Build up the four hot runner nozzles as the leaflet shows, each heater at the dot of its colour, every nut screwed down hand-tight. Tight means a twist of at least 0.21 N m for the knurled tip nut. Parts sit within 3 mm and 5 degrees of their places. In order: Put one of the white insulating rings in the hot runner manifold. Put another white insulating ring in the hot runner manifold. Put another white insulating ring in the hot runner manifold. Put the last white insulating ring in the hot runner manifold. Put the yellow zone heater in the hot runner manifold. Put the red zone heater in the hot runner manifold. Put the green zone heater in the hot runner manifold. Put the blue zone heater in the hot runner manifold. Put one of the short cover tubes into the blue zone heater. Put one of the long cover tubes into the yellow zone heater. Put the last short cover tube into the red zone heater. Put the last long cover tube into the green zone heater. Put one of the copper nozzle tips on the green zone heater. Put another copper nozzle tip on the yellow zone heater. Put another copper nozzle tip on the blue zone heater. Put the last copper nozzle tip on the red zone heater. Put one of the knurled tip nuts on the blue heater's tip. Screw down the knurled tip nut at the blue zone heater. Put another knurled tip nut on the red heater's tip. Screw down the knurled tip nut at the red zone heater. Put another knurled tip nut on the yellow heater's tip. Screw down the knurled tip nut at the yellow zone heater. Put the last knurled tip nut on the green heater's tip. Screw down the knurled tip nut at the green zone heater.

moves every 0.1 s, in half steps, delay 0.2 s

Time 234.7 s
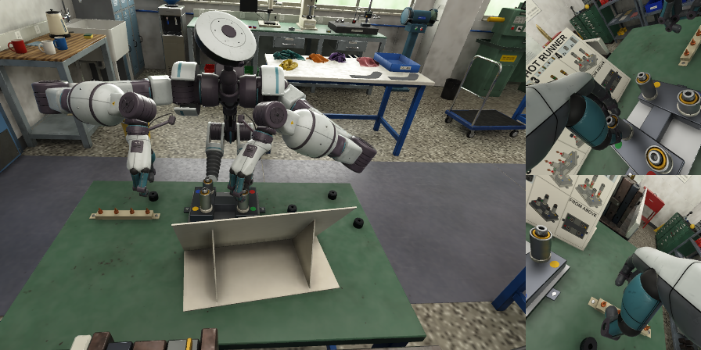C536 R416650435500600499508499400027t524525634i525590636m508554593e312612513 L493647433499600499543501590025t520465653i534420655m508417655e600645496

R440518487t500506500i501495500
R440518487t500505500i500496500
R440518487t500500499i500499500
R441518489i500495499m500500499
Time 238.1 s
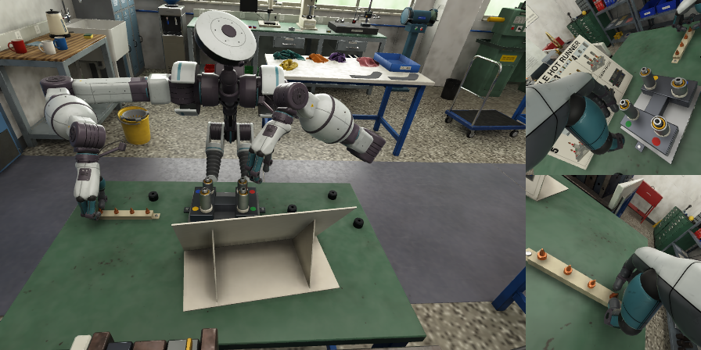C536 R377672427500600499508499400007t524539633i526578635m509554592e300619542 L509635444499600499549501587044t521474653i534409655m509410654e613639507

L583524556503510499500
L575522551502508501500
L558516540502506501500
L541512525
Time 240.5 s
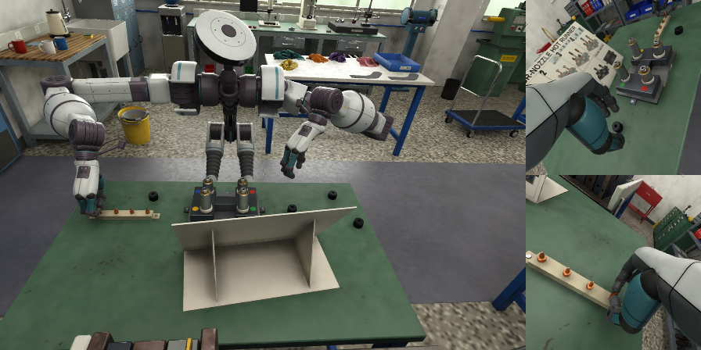C536 R377670427500600499508499400000t524543633i527571636m509554588e300619542 L536642463500600500558500581044t521475653i534410655m509410654e634637546

R520454503500494500500
R541438506500490500500t501503499i501496498m500501497
R565434512502488501500
R587440516502488501500
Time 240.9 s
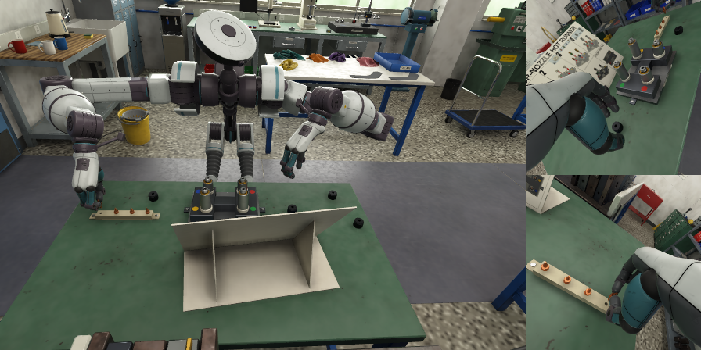C536 R379662427500600499511499401000t524543633i527571636m509554583e300618542 L536642463500600500558500581044t521475653i534410655m509410654e634637546

R599454519500488500500m500501498e523480439
R605464520500486500500e523480439
R607472521500486500500e529480433
R608476519501486498500e534482429
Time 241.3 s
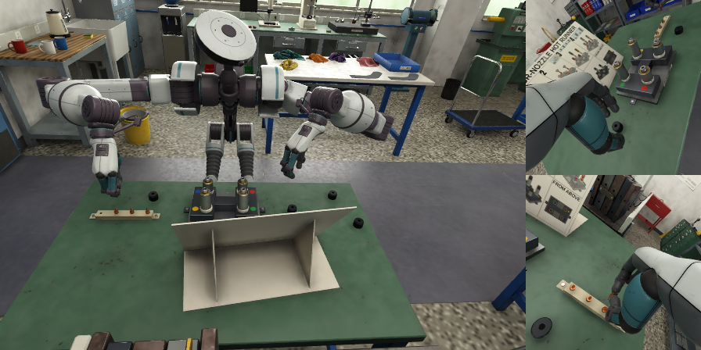C536 R397651431500600499519499402000t524543633i527571636m509555581e303615532 L536642463500600500558500581044t521475653i534410655m509410654e634637546

R610480520501488498500
R610482520501488498500
R610482520500486500500
R609482518500486500500e555476421
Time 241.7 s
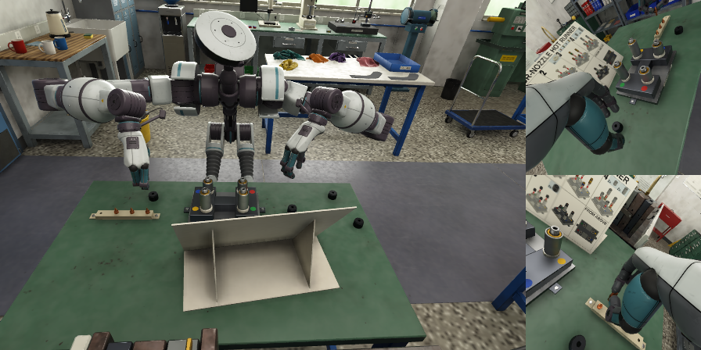C536 R419646435500600499528499404000t524543633i527571636m509556580e310611518 L536642463500600500558500581044t521475653i534410655m509410654e634637545

R612482517501486498500e560474422
R611480514501486498500e567474422
R610482512500486500500e573478420 Le502494504
R611480507500488500500e578474423
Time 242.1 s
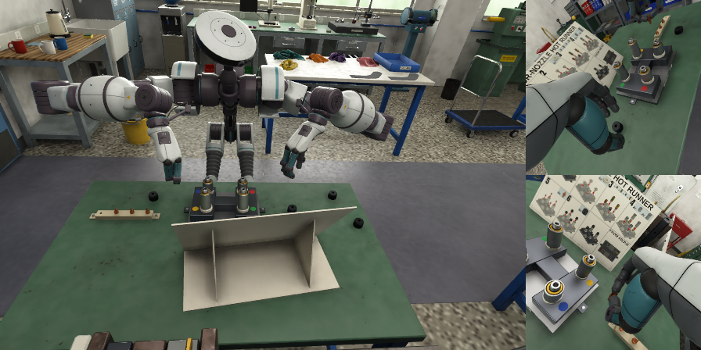C536 R442642439500600499537499407000t524543633i527571636m509556580e321607501 L536642463500600500558500581044t521475653i534410655m509410654e634637545

R611482503500488500500e584478425
R611482495501486498500e588480430
R610484485499486497500e589484435
R609482475498486499500e591480441
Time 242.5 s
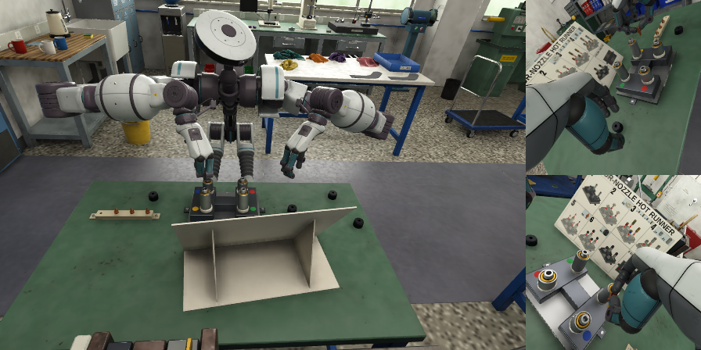C536 R464638440500600500545500411000t524543633i527571636m509556580e337602485 L536642463500600500558500581044t521475653i534410655m509410654e634636546

R599484472498488499500
R588490472498490499500
R566504477499492497500
R541514483499494497500
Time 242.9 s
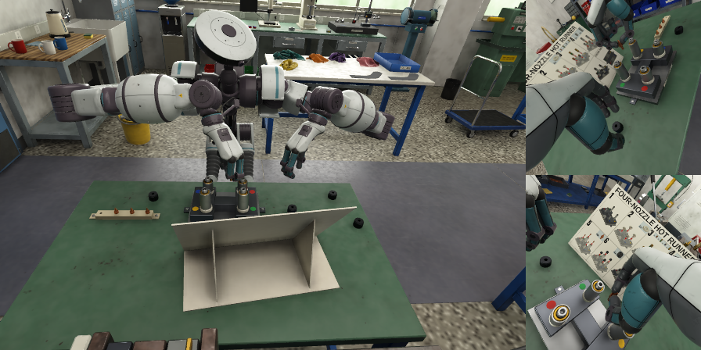C536 R486635435500600500554500416000t524543633i527571636m509556580e355598473 L536642463500600500558500581044t521475653i534410655m509410654e634636546

R518514490
R505508496498498499500
hold
R500500500
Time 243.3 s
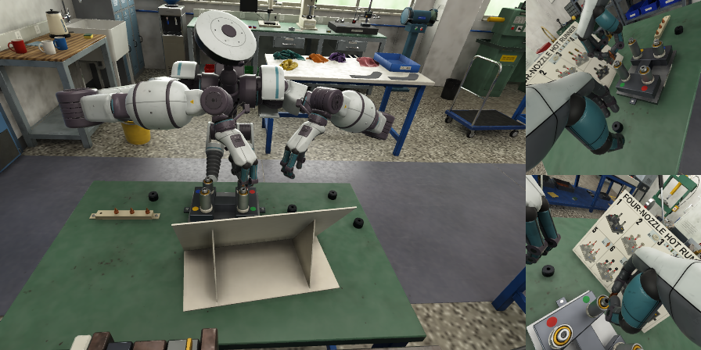C536 R494637432500600500556500417000t524543633i527571636m509556580e364600468 L536642463500600500558500581044t521475653i534410655m509410654e634636546

hold
R500504500
R500510500
R500514500
R500514500
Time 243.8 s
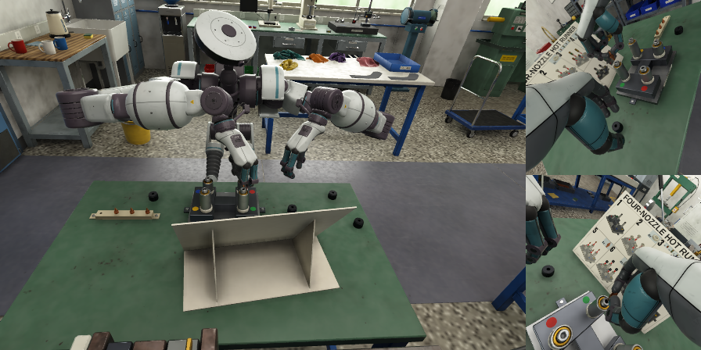C536 R494637432500600499557499418000t524543633i527571636m509556580e364600468 L536642463500600500558501581044t521475653i534410655m509410654e634636546

R500514500e502496501
R500516500e497502501
R500514500e497502501
R499518502e498512499
